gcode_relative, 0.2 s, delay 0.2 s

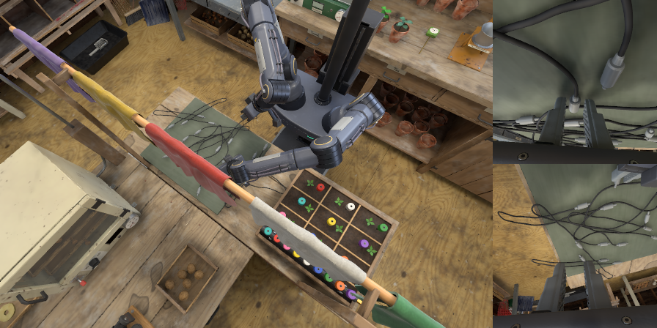R 382 -169 248, 8 -50 -86, 98 -9 15, 20. L 528 -188 30, -22 -60 -77, 94 -34 0, 19. Base. Camera 780 176 1018, -27 -26 -92, -59 80 -5

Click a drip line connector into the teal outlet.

T2 G91 G1 X-0.8 Y-0.3 Z2.4
